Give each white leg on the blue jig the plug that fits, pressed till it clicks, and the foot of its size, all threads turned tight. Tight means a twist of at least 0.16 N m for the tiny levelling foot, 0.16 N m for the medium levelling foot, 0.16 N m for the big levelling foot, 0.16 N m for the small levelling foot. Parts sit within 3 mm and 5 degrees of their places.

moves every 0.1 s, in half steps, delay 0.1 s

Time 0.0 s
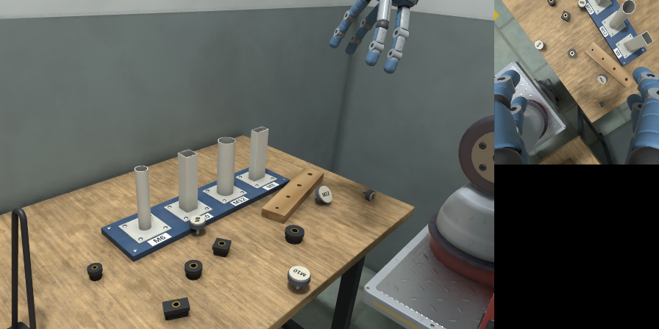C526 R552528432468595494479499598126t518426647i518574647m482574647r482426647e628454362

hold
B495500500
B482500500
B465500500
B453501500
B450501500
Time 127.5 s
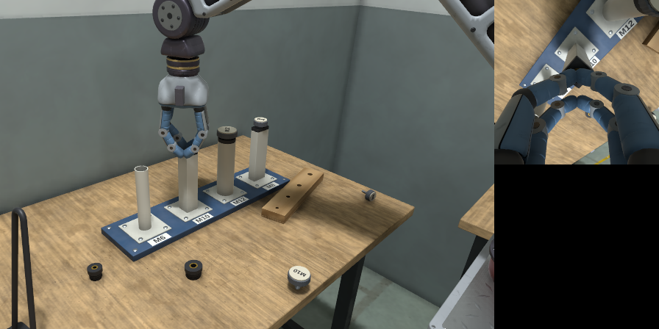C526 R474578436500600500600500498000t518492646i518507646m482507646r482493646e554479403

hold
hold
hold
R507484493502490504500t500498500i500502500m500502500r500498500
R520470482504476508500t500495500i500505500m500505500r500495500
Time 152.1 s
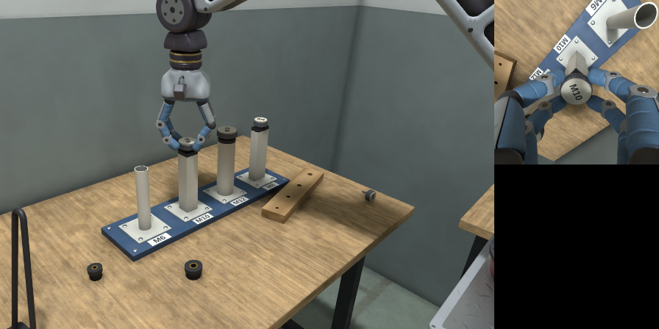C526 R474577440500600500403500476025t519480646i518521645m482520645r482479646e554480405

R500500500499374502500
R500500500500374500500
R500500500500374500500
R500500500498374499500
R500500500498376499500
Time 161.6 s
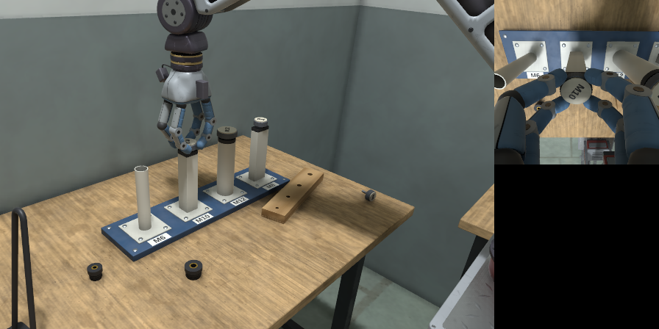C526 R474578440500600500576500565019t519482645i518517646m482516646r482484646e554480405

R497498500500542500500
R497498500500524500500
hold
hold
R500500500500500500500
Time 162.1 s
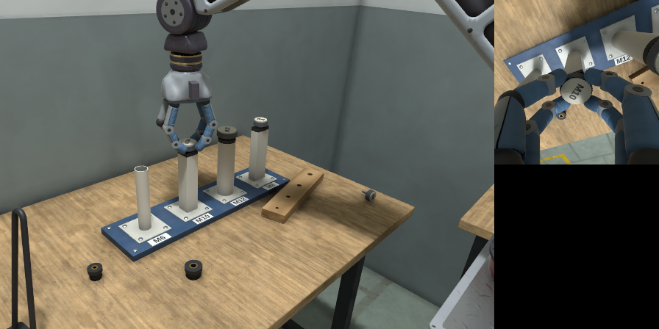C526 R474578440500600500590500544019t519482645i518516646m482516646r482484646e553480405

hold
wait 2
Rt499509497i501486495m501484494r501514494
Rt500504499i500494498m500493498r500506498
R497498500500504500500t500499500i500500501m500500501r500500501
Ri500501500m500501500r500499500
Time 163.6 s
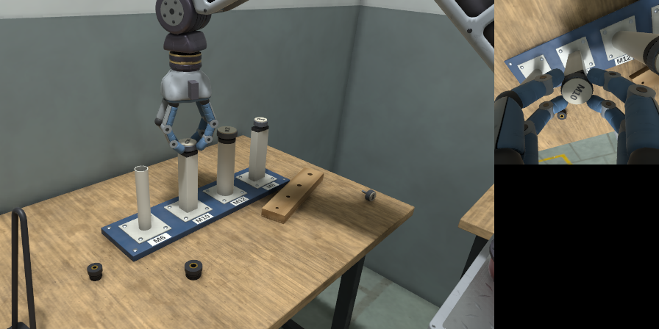C526 R474578440500600500590500543025t519479646i518520646m482520646r482480646e553480405

R497460493503500507500
R487456473507496515500t500497500i500504500m500503500r500496500
R473468448510494524500t500496500m500505500r500495500
R461486418513490534500t500496501m500505501
R451504400512486538500
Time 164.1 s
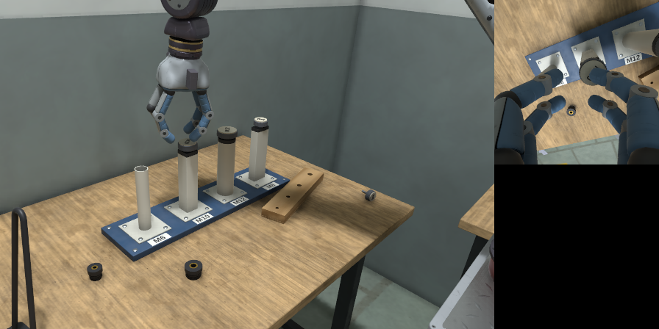C526 R470570433487599505588509546031t519477646i518523646m482523646r482477646e558474400

R445522391511484535500t500498501i500502501
R442532392508482530500r500499500
R443544395503480520500i500501500
R445554401501480506500
R448568408498482489500
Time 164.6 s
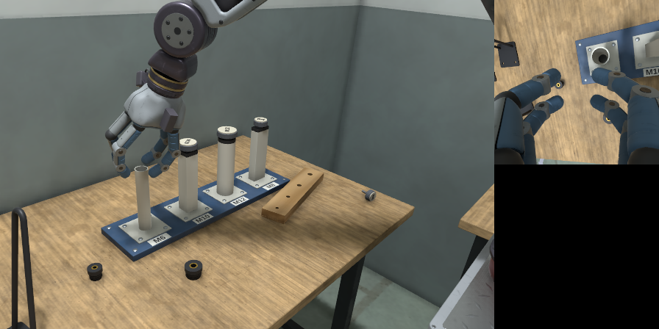C526 R453579403462592507575526561035t519475647i518525647m482525647r482475646e556472385

R450578415498482476500
R455588428496484465500
R464594444496486460500
R476590465497490463500
R487578481498492469500
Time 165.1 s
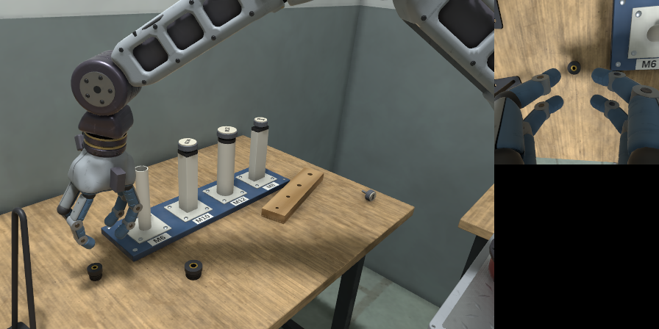C526 R444599387487599502571508570035t519475647i518525646m482525647r482475646e538490380

R494556491498494479500
R497540498
R500520500500500497500
hold
hold
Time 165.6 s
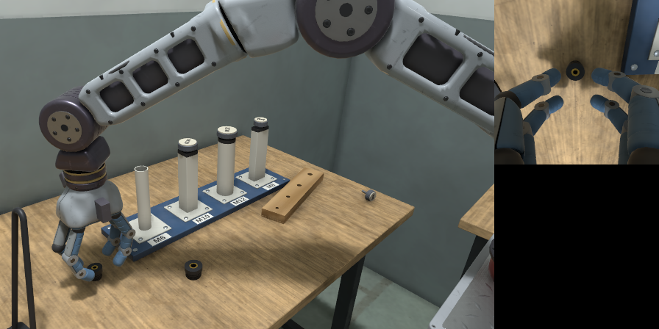C526 R444610385500600500569500572035t519475647i518525646m482525647r482475646e528507380

hold
R501510498
R501518496
R501524496
R500522497t499502500i500499500m500498500r500501500
R500518500t499506500i500496500m500495500r500504500
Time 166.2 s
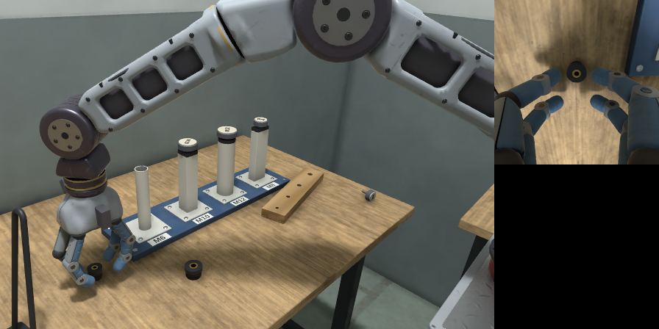C526 R444613384500600500569500572035t519475647i518525646m482525647r482475646e528508379

R500512500
Rt500506500i500496500m500495500r500504500
Rt500504500i500496500m500495500r500504500
Ri500496500r500504500
Ri500499500r500504500
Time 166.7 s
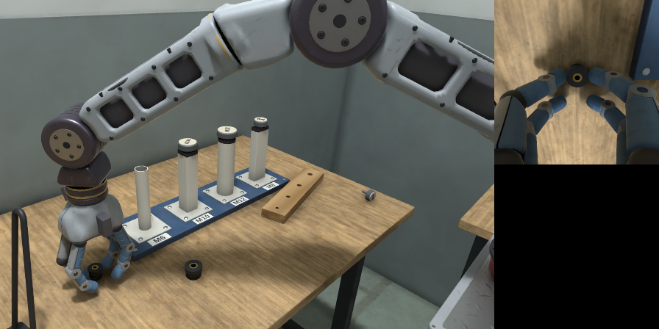C526 R444616384500600500569500572023t518482647i518521646m482518647r482480646e527509379

Rt500504499i500496499m500496499
Rt500510497i500489496m500489496r500509497
Rt500514494i500481492m500483492r500516493
Ri500481492
R500498500t500511496i500484495m500494498r500507498
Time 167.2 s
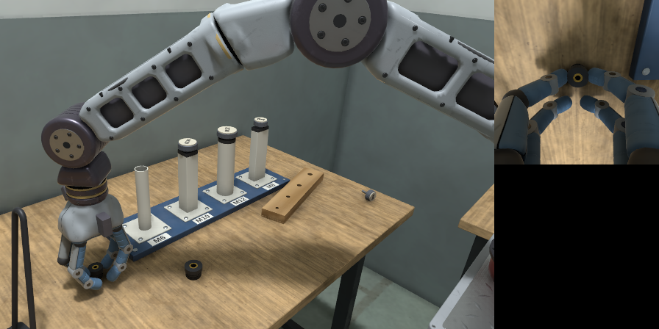C526 R444616384500600500569500572019t518485646i518519646m482506642r482492642e527509379

R503484502499500504500t500509497i500487497m500500501r500500501
R510466507499500509500
R525444520500500520500t500507498i500489497m500501501r500499501
R537434534503500530500t500505498i500491497m500503501r500497501
R545420547506500536500t501504499i500493498m500505502r500495502
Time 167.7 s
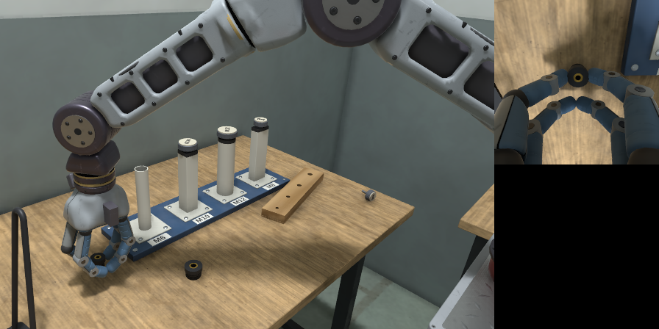C526 R447608387490599500569507572020t518484647i518520647m482506643r482491644e536494381

R545416554505500531500i500494499m500505502r500494502
R542410562504500515500t500504499i500495499m500505502
R536414563504500498500t500504499i500496499r500496501
R529422563500500480500t500503499m500503501
R524432559496500468500i500496499
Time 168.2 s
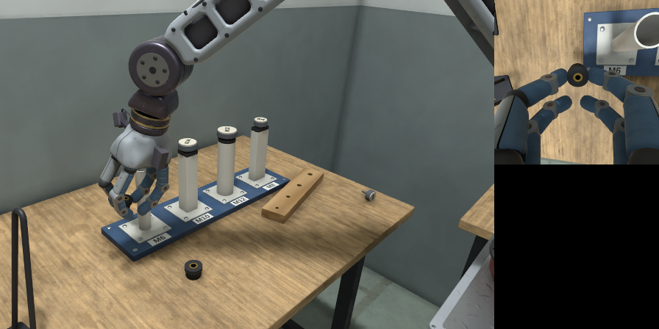C526 R457586402476597504567514573021t518484647i518520647m482512645r482485646e552476387

R517448552494500464500r500498500
R514460542493500468500t500502499i500497499
R509482531495500479500m500501500
R506496519
R504504508501500496500t500504499i500494498m500499500r500501500
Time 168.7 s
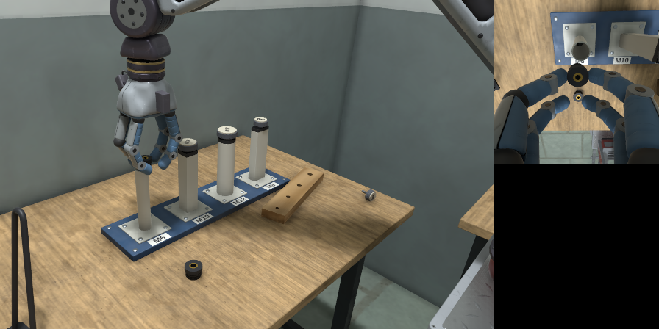C526 R462576413499600500569501573022t519483647i518521647m482514646r482483646e548481393

Rt500506498i500491497m500495499r500505499
Rt500507497i500489496m500493498r500507498
Ri500490497m500495498r500505498
R497500500t500505499i500493498m500501500r500500499
R491500506t500504499i500495499r500497501
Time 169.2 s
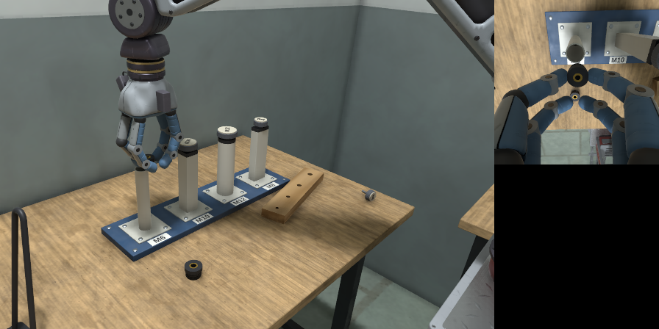C526 R462576414501600500569500572020t519484647i518520646m482509644r482489644e547482393

R486502512t500503500m500504502r500496502
R482504514500500497500t500503499i500496499m500503501
R485504511m500503501r500497501
R489506509t500503499
R494504505i501497499
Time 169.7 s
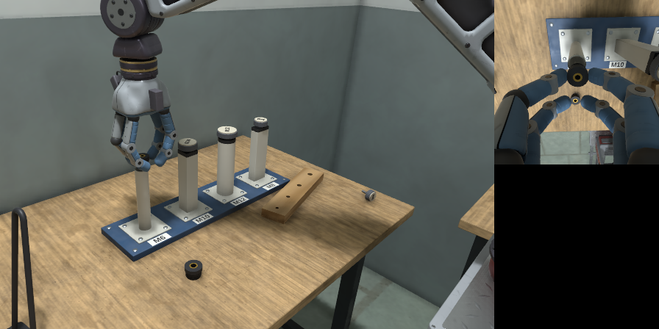C526 R459577416502600500569499572021t519483647i518520647m482513646r482485646e544486394

R496508502m500501500
R498510499t500502499r500499500
R500512500m500501500
R500512500
Rt500504499i501495499m500499500r500501500
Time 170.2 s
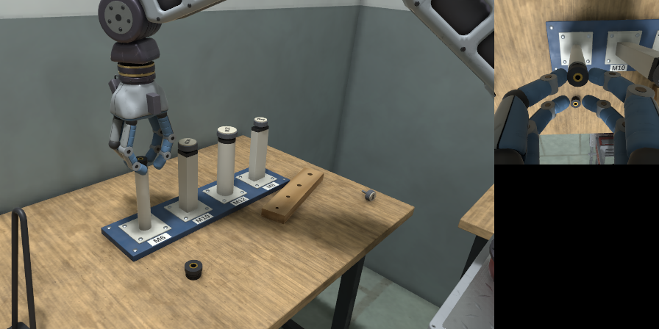C526 R458579417502600500569499572022t519483647i518521647m482514646r482483646e543487395

R500504500t500506498i501491497m500495498r500505498
Rt500508498i501489497m500493498r500507498
Rt500506498i501490497m500495498r500505498
Rt500504499i501494499m500499500r500501500
R500504500t500501500i500498500m500502501r500498501
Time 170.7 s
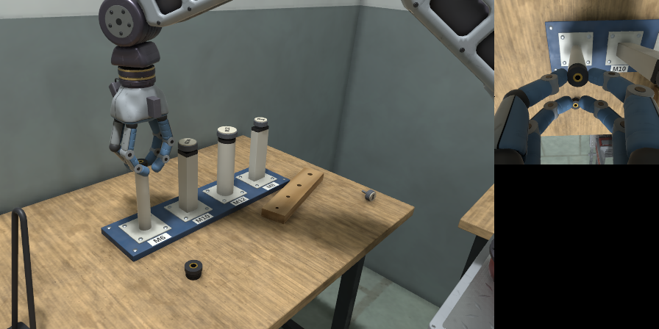C526 R458580417502600500569499572020t518484647i518520647m482509644r482488644e543487395

R500508500t500499500i500501500m500503501r500497501
Rm500504501r500496501
Rt500499499i500501499
Rt500499499m500503500r500497500
R500496500t500497500i500503500m500504500r500496500
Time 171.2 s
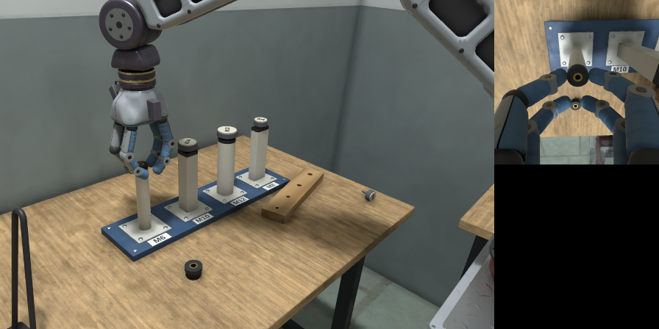C526 R458581417502600500569499573023t518482647i518521647m482513645r482485645e543488395

R500488500t500493500i500506500m500508500r500493500
R500482500t500494500i500505500m500509501r500494501
R500484500i500502500
R500490500t500504500i500498500m500500501r500500501
R502496501t500508500i500493500m500494501r500504501
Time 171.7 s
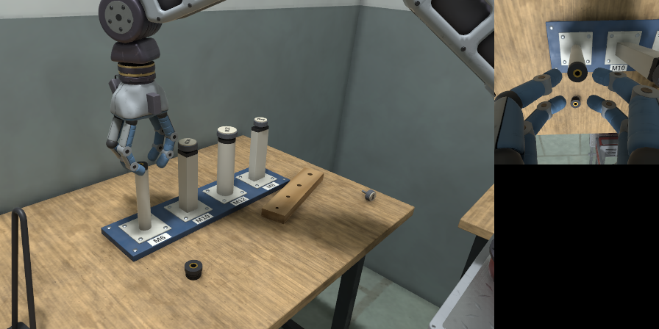C526 R458578417502600500569499572035t518476647i518526647m482522646r482478646e544487395

Rt500511500i500491500m500490501r500508501
Rt500506500i500489500m500494500r500510500
Rt500506500i500490500m500495500r500505500
Ri500495500m500496500r500505500
Rt500502499i500499499m500498499r500502499
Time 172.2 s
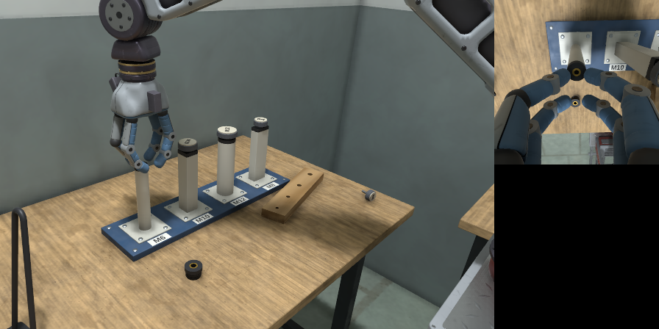C526 R458578417502600500569499572013t518486647i518515647m482514647r482486647e544487395

Rt500508497i500491496m500489496r500512496
Rt500503500i500497500m500497500r500503500
Rt500503501i500497501m500497501r500503501
Rt500502502i500499502m500499502r500501502
R499502502t500504501i500497501m500496501r500504501
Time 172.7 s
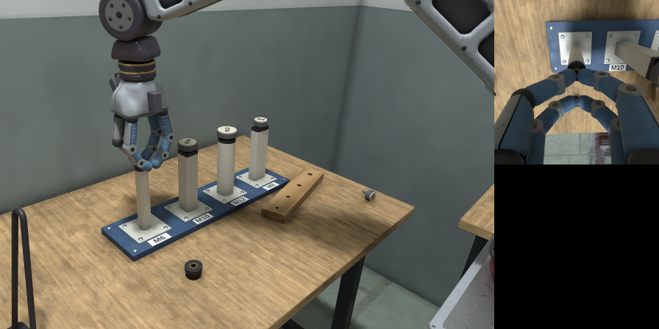C526 R458578417502600500569499573001t519492646i518509646m482508646r482492646e544487395

R499510502t500503500i500495500m500496500r500504500
R500518500t500509496i500488495m500488494r500512494
R503526500t500519489i500473484m500472483r500528483
R503536500500500497500t500536472i500452458m500452456r500548456
R503542500t500539467i500449450m500449448r500551448
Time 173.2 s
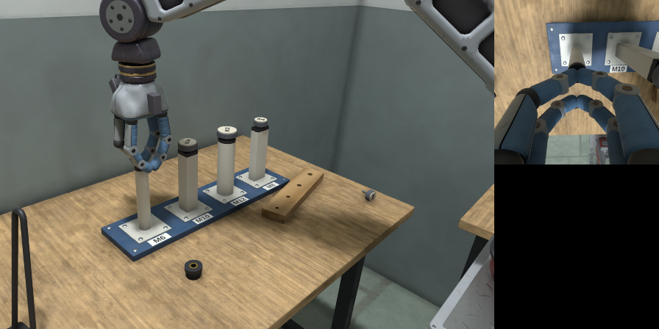C526 R458579417501600500569499573000t518496646i518507646m482505646r482495646e544487395

R503548500t500537468i500450451
R503548502t500536470i500449452r500550449
R503546502i500450454m500451450r500550450
R503530502t500527481i500457469m500459466r500541466
R503514502t500507495i500480491m500482489r500518489
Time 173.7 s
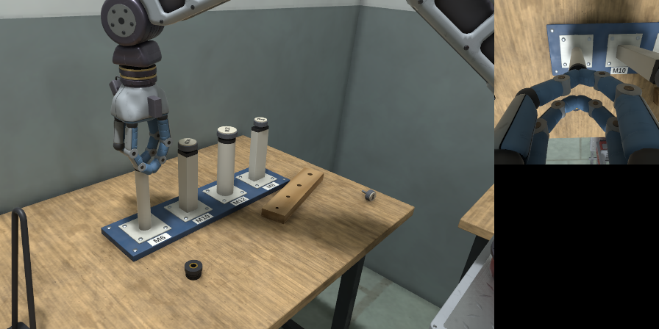C526 R457579417500600502569499573000t518499644i518507644m482504646r482496646e544487394

R503496502t500493503i500501502m500503500r500497500
R502484501t500492502i500504502m500506500r500494500
R501482498t500494502
hold
R500498500m500502501
